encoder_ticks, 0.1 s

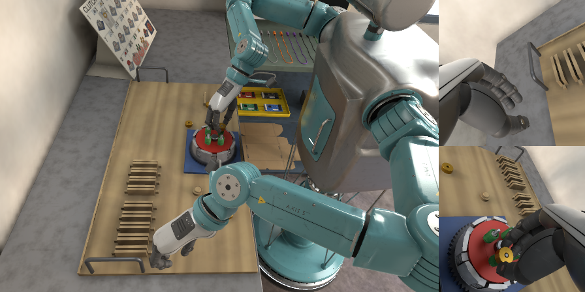R joints 108 22 -99 120 62 -65 68, 429 21 961, -3 -3 -100, 78 62 -4, 17, tips 13 30 124, 24 62 126, 7 60 124. L joints 128 71 -123 108 62 -65 69, 537 418 970, 0 0 -100, -91 -42 0, 21, tips 15 -29 125, 23 -64 126, 7 -65 126. Torso joints 262. Base. Camera 508 676 1552, -8 -69 -72, -100 4 8
3282,2296,922,3409,2754,1306,2822,17,13,30,124,24,62,126,7,60,124,3503,2858,646,3280,2751,1309,2833,21,15,-29,125,23,-64,126,7,-65,126,262,0,0,2048

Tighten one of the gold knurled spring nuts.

3290,2190,922,3393,2732,1085,3169,1,18,43,121,23,56,124,6,56,123,3501,2858,646,3278,2751,1312,2833,21,15,-29,125,23,-64,126,7,-64,126,262,0,0,2048
